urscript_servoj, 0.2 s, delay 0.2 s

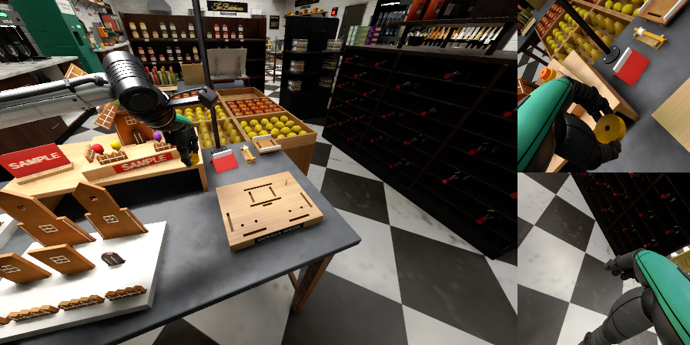R joints 85 135 -45 132 96 -80 43, 278 -487 293, 1 0 -100, 78 -62 1, 96, tips 15 -12 123, 21 106 124, 4 106 125, -13 107 122, -28 104 102. L joints 112 49 -90 110 68 -79 64, 552 140 197, 0 0 -100, -100 -3 0, 31, tips 16 -22 124, 24 -68 125, 6 -68 125, -10 -43 56, -22 -42 51. Torso joints 211. Base. Head -4 30. Camera 163 -7 451, 77 -7 -63, -8 -100 1
servoj([1.4850, 2.3539, -0.7823, 2.3062, 1.6824, -1.3985, 0.7538]) # right
rq_move(0) # right
set_thumb([0.015, -0.012, 0.123]) # right
set_index([0.021, 0.106, 0.124]) # right
set_middle([0.004, 0.106, 0.125]) # right
set_ring([-0.013, 0.107, 0.122]) # right
set_little([-0.028, 0.104, 0.102]) # right
servoj([1.9584, 0.8603, -1.5786, 1.9171, 1.1889, -1.3789, 1.1167]) # left
rq_move(172) # left
set_thumb([0.016, -0.022, 0.124]) # left
set_index([0.024, -0.068, 0.125]) # left
set_middle([0.006, -0.068, 0.125]) # left
set_ring([-0.010, -0.043, 0.056]) # left
set_little([-0.022, -0.042, 0.051]) # left
set_torso([0.211])
set_base([0.000, 0.000, 0.0000])
set_head([-0.0778, 0.5172])

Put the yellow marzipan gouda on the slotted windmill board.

servoj([1.4876, 2.3547, -0.7760, 2.3024, 1.6885, -1.4032, 0.7499]) # right
servoj([1.9110, 0.5134, -1.6368, 1.7323, 1.1012, -1.3633, 1.2915]) # left
rq_move(212) # left
set_thumb([0.017, -0.033, 0.122]) # left
set_index([0.023, -0.062, 0.124]) # left
set_middle([0.006, -0.064, 0.123]) # left
set_ring([-0.010, -0.042, 0.056]) # left
set_torso([0.209])
